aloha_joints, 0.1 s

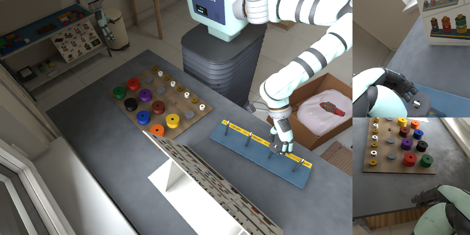R joints 40 94 -25 105 143 -94 12, 423 -366 901, -45 -3 -89, 64 69 -34, 81, tips 13 -10 103, 18 89 104, 3 90 105. L joints 99 113 -113 117 -148 76 -93, 412 556 836, 0 0 -100, -36 -93 0, 31, tips 13 -18 104, 21 -62 105, 5 -61 105. Torso joints 161. Base. Camera 873 617 1500, -38 -47 -80, -72 70 -7
[1.733, 1.971, -1.976, 2.037, -2.586, 1.334, -1.624, 0.38, 0.013, -0.018, 0.104, 0.021, -0.062, 0.105, 0.005, -0.061, 0.105, 0.701, 1.641, -0.431, 1.826, 2.503, -1.634, 0.206, 1.00, 0.013, -0.010, 0.103, 0.018, 0.089, 0.104, 0.003, 0.090, 0.105, 0.161, 0.000, 0.000, 0.000]

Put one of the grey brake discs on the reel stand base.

[1.727, 1.965, -1.979, 2.035, -2.589, 1.327, -1.614, 0.20, 0.015, -0.032, 0.101, 0.019, -0.054, 0.104, 0.005, -0.056, 0.104, 0.701, 1.641, -0.431, 1.826, 2.503, -1.634, 0.206, 1.00, 0.013, -0.010, 0.103, 0.018, 0.089, 0.104, 0.003, 0.090, 0.105, 0.161, 0.000, 0.000, 0.000]
